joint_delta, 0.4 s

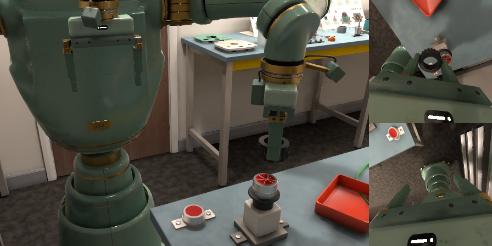R joints 127 10 -97 111 144 -95 125, 348 19 238, 0 0 -100, 0 -100 0, 110. L joints 108 49 -99 92 129 -106 136, 535 283 156, 0 0 -100, 87 -50 0, 53. Torso joints 287. Camera 1022 -23 453, -87 26 -42, 28 96 0

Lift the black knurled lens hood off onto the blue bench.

L435620491615409567470490
